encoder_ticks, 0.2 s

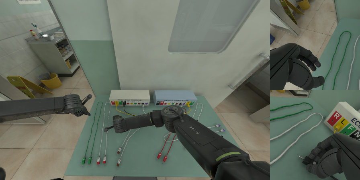R joints 59 -2 -111 77 -160 55 -80, 437 155 15, -4 15 -99, 97 26 0, 8, tips 13 28 104, 20 48 106, 6 49 105, -8 34 50, -18 33 45. L joints 104 68 -130 124 -127 70 -50, 434 311 172, 1 -30 -95, -48 -84 26, 19, tips 12 -23 104, 20 -55 105, 5 -55 106, -8 -34 55, -18 -33 50. Torso joints 802. Base. Camera 135 3 695, 70 0 -71, 1 -100 0
2723,2024,787,2920,230,2678,1134,8,13,28,104,20,48,106,6,49,105,-8,34,50,-18,33,45,3229,2825,564,3458,607,2843,1484,19,12,-23,104,20,-55,105,5,-55,106,-8,-34,55,-18,-33,50,802,0,0,2048

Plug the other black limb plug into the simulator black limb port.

2753,2046,799,2977,252,2711,1131,0,15,45,98,18,39,102,4,42,101,-9,34,49,-18,34,44,3229,2825,565,3458,607,2843,1484,19,12,-24,104,20,-55,105,5,-55,106,-8,-34,55,-18,-33,50,802,0,0,2048
